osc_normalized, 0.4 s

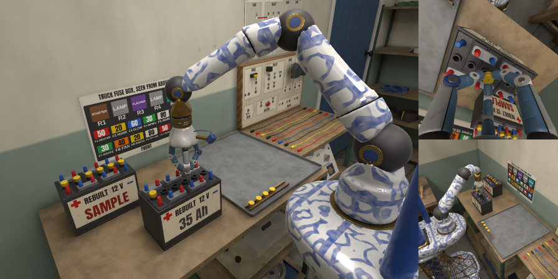R 490 246 222, -1 0 -100, -1 100 0, 17, tips 0 -16 145, 14 8 146, -15 8 146. Base. Camera -104 615 666, 71 -55 -45, -63 -77 -4

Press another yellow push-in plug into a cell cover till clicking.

[0.105, 0.433, -0.022, 0.000, 0.000, 0.000, 0.96, 0.000, 0.000, 0.000, 0.000, 0.000, 0.000, 0.000, 0.000, 0.000, 0.000, 0.000, 0.000]
